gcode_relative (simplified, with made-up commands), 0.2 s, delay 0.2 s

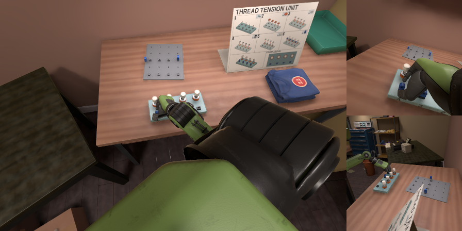R 411 -214 57, 27 28 -92, 82 -57 6, 14, tips 15 26 125, 15 68 126, 6 43 74, -10 40 66. Base. Head -40 62. Camera 99 -42 680, 36 -30 -88, -64 -77 0

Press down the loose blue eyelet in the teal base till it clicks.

G91 G1 X0.0 Y0.0 Z0.0 A0.0 B0.0 C0.0 S13.6
